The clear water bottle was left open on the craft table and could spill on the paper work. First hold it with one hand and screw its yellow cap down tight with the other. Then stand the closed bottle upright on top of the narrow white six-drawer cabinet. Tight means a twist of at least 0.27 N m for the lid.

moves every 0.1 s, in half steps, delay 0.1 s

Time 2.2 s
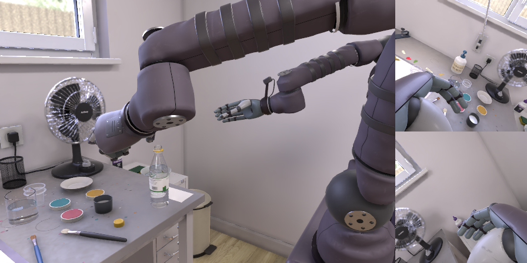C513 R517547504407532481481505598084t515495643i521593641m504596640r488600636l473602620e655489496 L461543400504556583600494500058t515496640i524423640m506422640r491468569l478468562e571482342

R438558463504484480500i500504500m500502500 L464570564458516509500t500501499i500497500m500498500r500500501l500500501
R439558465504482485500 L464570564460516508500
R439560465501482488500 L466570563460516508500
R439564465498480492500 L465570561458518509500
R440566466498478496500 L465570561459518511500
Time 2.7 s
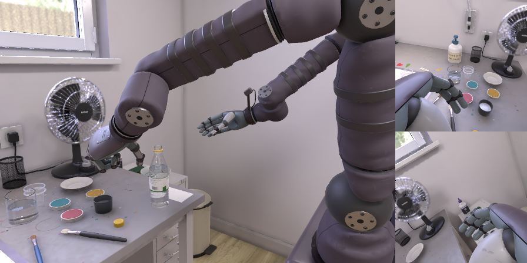C513 R503560495416544469468505595100t515484640i521600641m504599640r488600636l473602620e628477473 L452560412509580560599497488060t515495639i524421640m506421640r491468570l478468563e555482351

R440566466497474504500 L465570561459518513500
R441566468495472509500 L466568560461518512500
R441564468493472514500 L468568559461520512500
R444560471492472517500 L467568557462520513500
R448556474493472519500 L467568557461520516500
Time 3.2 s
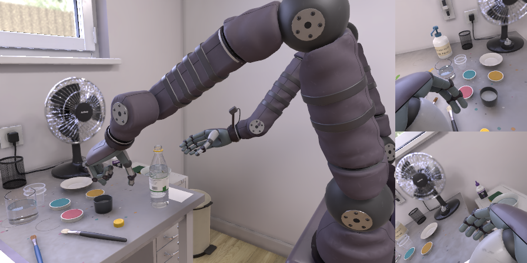C513 R490576487422541452450506586100t515484640i521600641m504599640r488600636l473602620e603482473 L444577424510595531597499474060t515496639i524421640m506421640r491468570l478468563e540484361

R454550478494472520500 L470564554463520515500
R458544482494476520500 L470560549465520514500
R467534487496480520500 L474550539470516512500
R478522491496486515500 L481538529476512511500
R488512494498492510500 L490522516486508509500
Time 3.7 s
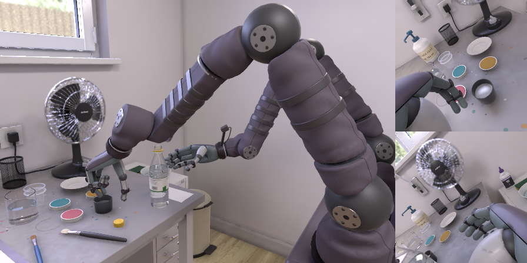C513 R480586482428529436434502575100t515484640i521600641m504599640r488600636l473602620e584494481 L437592434503600505592499461060t515496639i524421640m506421640r491468570l478468563e530488379

Re482512500 L497508508494504505500
hold
hold
hold
hold
hold
